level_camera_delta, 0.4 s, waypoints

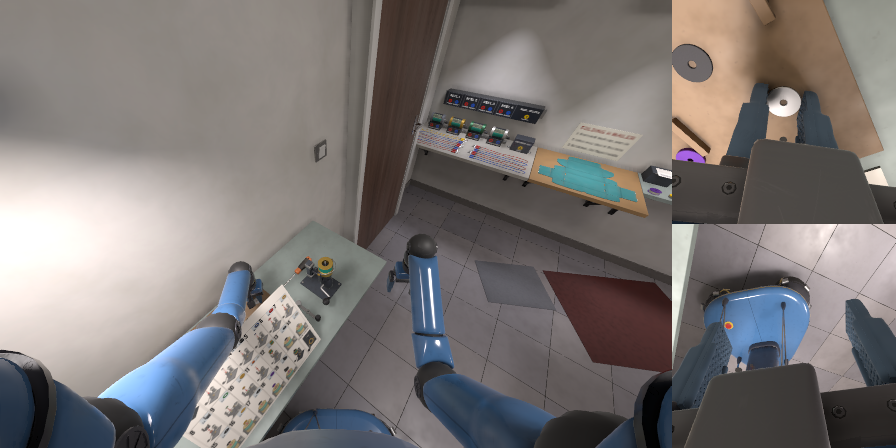R 235 728 392, 0 100 0, 100 0 -2, 94. L -342 942 448, 0 100 0, 97 0 23, 26. Base. Camera 962, 0 72 69, 100 0 0

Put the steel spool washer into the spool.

R500500500 L514449511500503500494 B500500500
